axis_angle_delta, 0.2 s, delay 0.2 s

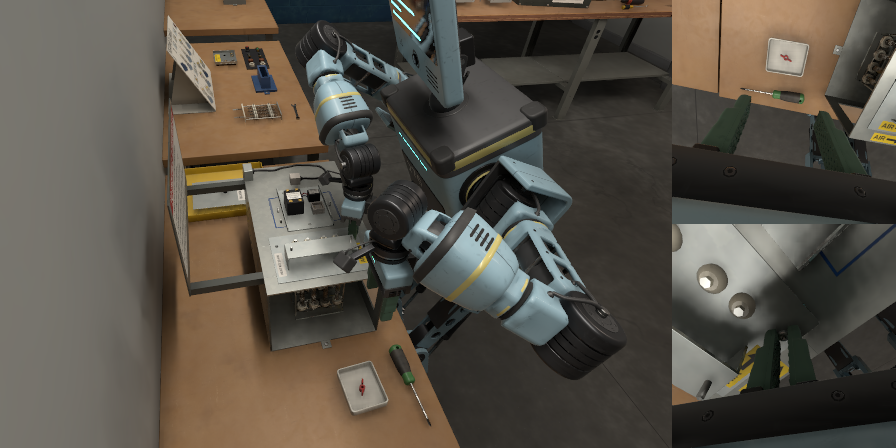R 313 65 976, -2 1 -100, -50 -86 0, 10. L 368 364 1094, 0 -1 -100, -1 -100 1, 64. Base. Camera 618 822 1715, -24 -71 -66, -96 27 6

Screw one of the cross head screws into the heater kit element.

right position: 0.5 -0.1 0.1; rotation: 0.00 -0.05 -1.00 14.4; gripper: 2.5
left position: 0.1 0.0 -0.1; rotation: -0.02 1.00 -0.07 0.1
base: 0.0 0.0 0.0
